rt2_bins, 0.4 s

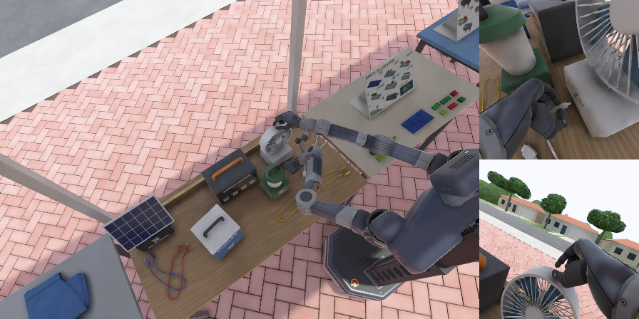R 748 203 313, 50 47 -73, 75 19 64, 0, tips 15 37 124, 16 58 125, 6 43 74, -10 40 66, -22 39 60. L 643 200 37, 43 -11 -90, -1 -99 12, 1, tips 19 -35 106, 18 -57 108, 6 -45 62, -10 -43 56, -22 -42 51. Base. Camera 92 682 1426, 47 -17 -87, -53 -84 -13

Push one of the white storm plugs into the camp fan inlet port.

0 128 128 128 128 128 128 216 127 126 128 128 128 128 128 128 128 128 128 128 128 128 128 133 129 128 128 128 128 255 128 128 128 128 128 128 128 128 128 128 128 128 128 128 128 128 128 128
